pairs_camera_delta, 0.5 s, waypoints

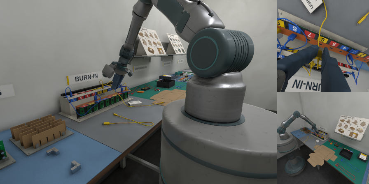R -164 -34 1012, -38 85 38, -45 19 -87, 14. Base. Camera 1177, 0 -96 -27

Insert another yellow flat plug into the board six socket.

position x=-5 y=+44 z=+15 rotation rx=+0.4 ry=+0.0 rz=+0.0 grip=-14 | base forward=+0 left=+0 turn_left=+0.0
